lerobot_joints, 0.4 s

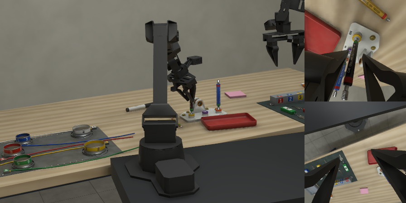R joints 62 29 49 1 104 60, 286 -41 255, -3 -1 -100, -3 100 -1, 66. L joints 19 30 83 26 55 -66, 533 225 87, 10 -42 -90, 96 29 -3, 29. Camera -1266 807 638, 93 -22 -28, -25 -97 -4
{"right_j1.pos": 61.7, "right_j2.pos": 28.9, "right_j3.pos": 48.7, "right_j4.pos": 1.3, "right_j5.pos": 103.8, "right_j6.pos": 60.2, "right_grip.pos": 100, "left_j1.pos": 19.4, "left_j2.pos": 30.3, "left_j3.pos": 82.9, "left_j4.pos": 26.2, "left_j5.pos": 55.0, "left_j6.pos": -66.2, "left_grip.pos": 44}

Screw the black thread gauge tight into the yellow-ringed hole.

{"right_j1.pos": 61.8, "right_j2.pos": 28.9, "right_j3.pos": 48.7, "right_j4.pos": 1.3, "right_j5.pos": 103.8, "right_j6.pos": 60.2, "right_grip.pos": 100, "left_j1.pos": 25.6, "left_j2.pos": 23.7, "left_j3.pos": 92.6, "left_j4.pos": 9.6, "left_j5.pos": 38.7, "left_j6.pos": -16.1, "left_grip.pos": 44}
